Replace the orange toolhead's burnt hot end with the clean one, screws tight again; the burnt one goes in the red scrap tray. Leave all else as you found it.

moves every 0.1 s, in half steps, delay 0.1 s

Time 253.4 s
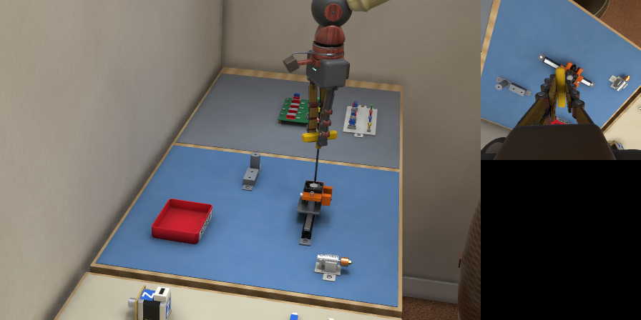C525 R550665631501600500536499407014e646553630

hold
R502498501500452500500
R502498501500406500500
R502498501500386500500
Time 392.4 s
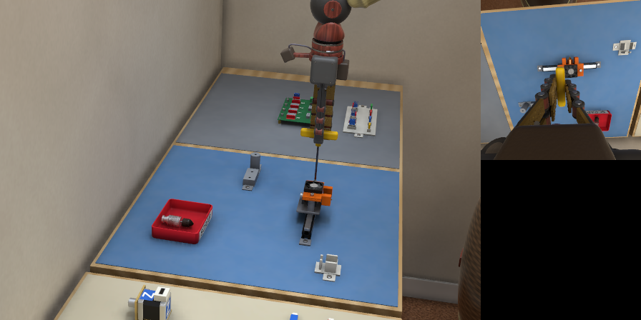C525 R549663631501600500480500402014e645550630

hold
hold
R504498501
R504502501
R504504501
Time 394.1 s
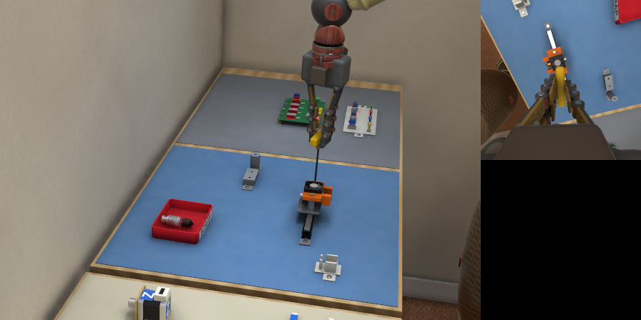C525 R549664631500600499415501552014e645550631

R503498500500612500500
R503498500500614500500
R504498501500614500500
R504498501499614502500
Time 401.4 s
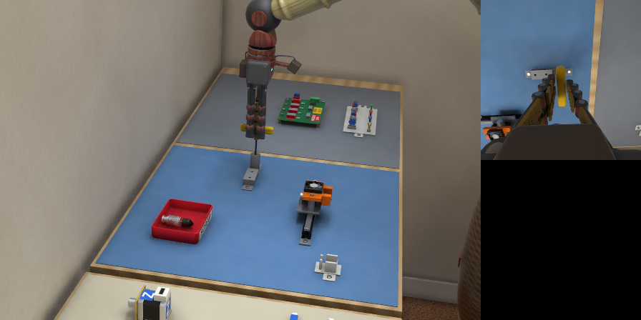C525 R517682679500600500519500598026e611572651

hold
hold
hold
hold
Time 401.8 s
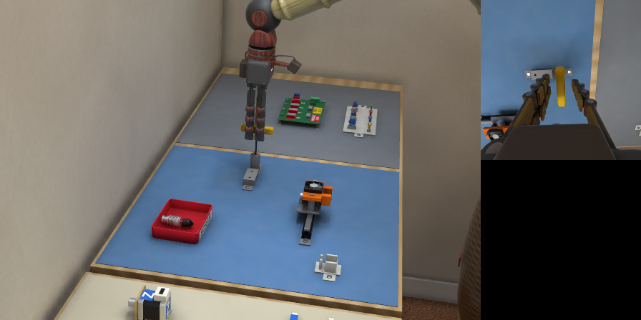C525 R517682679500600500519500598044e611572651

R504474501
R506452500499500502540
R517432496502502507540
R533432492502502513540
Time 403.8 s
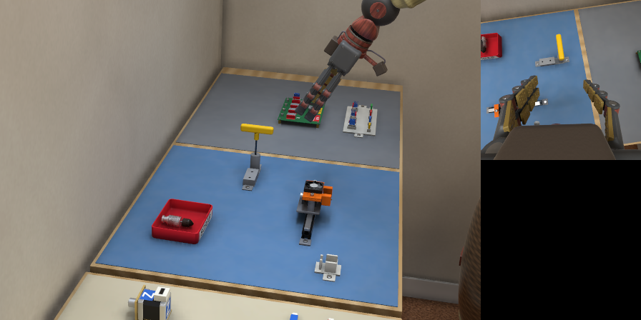C525 R548662670455588513528500596090e665547635

R504496501
hold
hold
hold
hold
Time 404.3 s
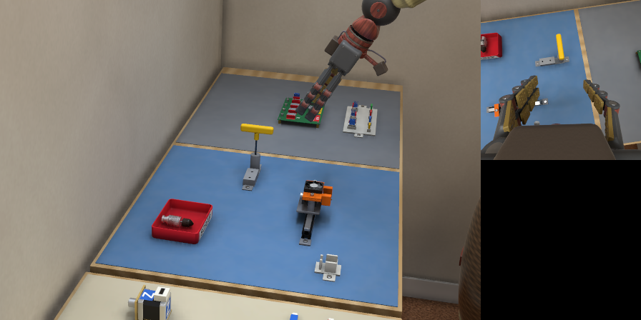C525 R548661670455588513528500596090e666547635

hold
hold
hold
hold
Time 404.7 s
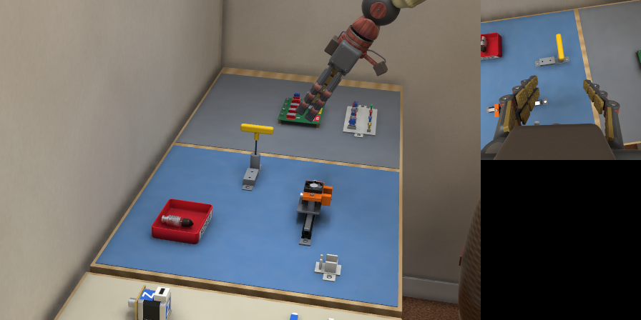C525 R548661670455588513528500596090e666547635

hold
hold
hold
hold
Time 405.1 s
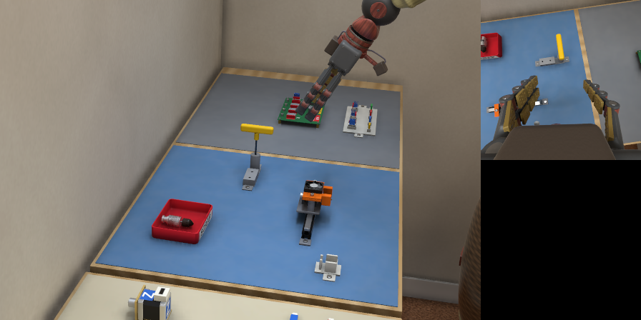C525 R548661670455588513528500596090e666547635

done
